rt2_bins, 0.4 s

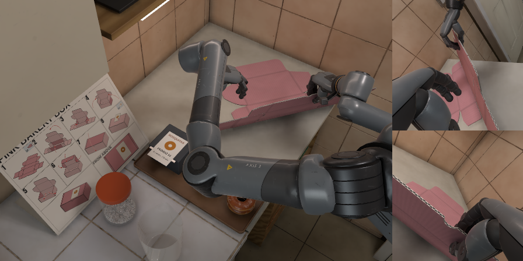R 489 -151 1050, 15 -5 -99, 97 -21 15, 0, tips 16 40 122, 24 54 122, 6 54 122, -13 53 119. L 597 116 1097, 6 -4 -100, 12 99 -3, 67, tips 17 -5 123, 27 -88 125, 6 -89 124, -13 -40 67. Base. Camera -93 639 1995, 54 -32 -78, -51 -86 1

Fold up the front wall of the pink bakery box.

0 99 133 103 116 69 129 255 128 128 128 128 128 128 128 128 128 128 128 128 124 119 121 128 131 132 71 128 129 128 128 126 128 128 127 128 128 128 128 128 128 128
